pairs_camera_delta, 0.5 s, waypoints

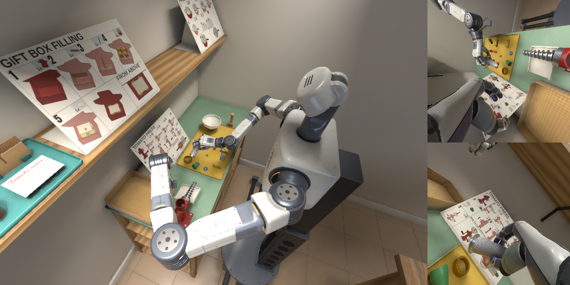R -104 30 1247, -60 30 74, -78 -41 -46, 27, tips 15 24 124, 24 66 125, 6 66 125, -10 43 56, -22 42 51. L -254 130 972, -60 39 70, -60 36 -71, 44, tips 15 -17 124, 23 -76 126, 6 -77 125, -10 -40 66, -21 -39 59. Base. Camera 1891, 6 -70 -72

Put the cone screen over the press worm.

R: position x=+42 y=+85 z=-74 rotation rx=-27.4 ry=-21.1 rz=+1.7 grip=-14 thumb thumb_x=+2 thumb_y=+29 thumb_z=-10 index index_x=-2 index_y=-15 index_z=-5 middle middle_x=-1 middle_y=-15 middle_z=-6 ring ring_x=+0 ring_y=+0 ring_z=+0 little little_x=+0 little_y=+0 little_z=+0 | L: position x=+0 y=+0 z=+0 grip=+1 thumb thumb_x=+0 thumb_y=+1 thumb_z=+0 index index_x=+0 index_y=+0 index_z=+0 middle middle_x=+0 middle_y=-1 middle_z=+0 ring ring_x=+0 ring_y=+0 ring_z=+0 little little_x=+0 little_y=+0 little_z=+0 | base forward=+0 left=+0 turn_left=+0.0
